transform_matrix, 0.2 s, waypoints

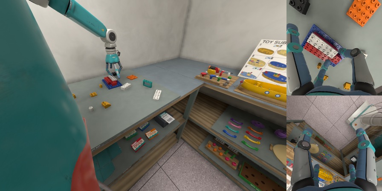R 456 -360 351, 0 0 -100, 1 100 0, 126, tips 0 -73 123, 72 0 123, 0 72 123, -72 0 123. L 365 674 83, 1 2 -100, 99 -15 1, 32, tips 0 23 123, 96 0 109, 0 -23 123, -93 0 112. Base. Head 52 34. Camera 131 69 326, 51 65 -57, 78 -62 0
right matrix: -1.000 0.009 -0.002 0.456 0.009 1.000 -0.003 -0.360 0.002 -0.003 -1.000 0.351; gripper: 0.126; thumb: 0.000 -0.073 0.123; index: 0.072 0.000 0.123; middle: 0.000 0.072 0.123; ring: -0.072 0.000 0.123
left matrix: 0.150 0.989 0.010 0.365 0.989 -0.150 0.016 0.674 0.017 0.007 -1.000 0.083; gripper: 0.032; thumb: 0.000 0.023 0.123; index: 0.096 0.000 0.109; middle: 0.000 -0.023 0.123; ring: -0.093 0.000 0.112
base: 0.000 0.000 0.000
head: 0.901 0.602

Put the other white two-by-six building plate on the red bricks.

right matrix: -1.000 0.009 -0.003 0.456 0.009 1.000 -0.003 -0.360 0.003 -0.003 -1.000 0.351
left matrix: 0.282 0.959 0.011 0.385 0.959 -0.282 0.016 0.622 0.018 0.006 -1.000 0.083; thumb: 0.000 0.023 0.124; index: 0.096 0.000 0.108; ring: -0.095 0.000 0.109
head: 0.899 0.602
